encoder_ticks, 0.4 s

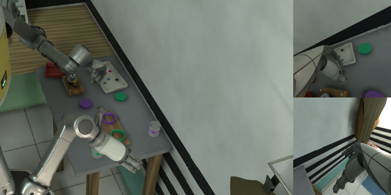R joints 17 37 -26 136 9 -97 94, 570 -241 1014, 32 38 -87, 77 -64 0, 104, tips 9 -10 133, 25 112 135, 7 113 135, -11 113 131. L joints 6 44 -38 130 3 -107 94, 459 329 857, -4 -3 -100, -67 -74 5, 6, tips 17 -34 123, 18 -67 124, 7 -47 80, -11 -43 71. Torso joints 788. Camera 454 -1177 2162, 12 73 -67, 99 -6 12
2241,2468,1752,3593,2150,947,3121,104,9,-10,133,25,112,135,7,113,135,-11,113,131,2120,2544,1612,3523,2081,832,3116,6,17,-34,123,18,-67,124,7,-47,80,-11,-43,71,788

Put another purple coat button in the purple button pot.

2242,2468,1752,3593,2150,946,3121,104,9,-10,133,25,112,135,7,113,135,-11,113,131,2089,2631,1686,3465,2145,864,3076,6,17,-35,123,18,-67,123,6,-47,80,-11,-43,71,788
